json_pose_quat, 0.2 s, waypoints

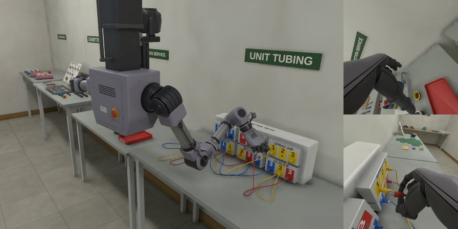R 530 -421 148, 44 -10 -89, -39 -92 -9, 2, tips 14 34 107, 22 57 109, 5 45 63, -12 43 56, -28 40 51. L 469 483 299, 9 34 -94, -98 -12 -14, 96, tips 15 12 123, 26 -105 124, 5 -106 125, -16 -106 122, -40 -102 103. Base. Camera -666 -934 730, 69 66 -31, 70 -72 1
{"right": {"position": [0.530, -0.421, 0.148], "rotation": [0.003, 0.951, -0.203, 0.231], "gripper": 0.002, "thumb": [0.014, 0.034, 0.107], "index": [0.022, 0.057, 0.109], "middle": [0.005, 0.045, 0.063], "ring": [-0.012, 0.043, 0.056], "little": [-0.028, 0.040, 0.051]}, "left": {"position": [0.469, 0.483, 0.299], "rotation": [0.160, -0.745, 0.642, 0.078], "gripper": 0.096, "thumb": [0.015, 0.012, 0.123], "index": [0.026, -0.105, 0.124], "middle": [0.005, -0.106, 0.125], "ring": [-0.016, -0.106, 0.122], "little": [-0.040, -0.102, 0.103]}, "base": [0.000, 0.000, 0.000]}

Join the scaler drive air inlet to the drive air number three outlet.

{"right": {"position": [0.542, -0.375, 0.133], "rotation": [-0.002, 0.955, -0.178, 0.236], "gripper": 0.000, "thumb": [0.017, 0.038, 0.106], "index": [0.022, 0.053, 0.107], "middle": [0.005, 0.044, 0.063], "little": [-0.027, 0.040, 0.051]}, "left": {"rotation": [0.160, -0.745, 0.643, 0.077]}}
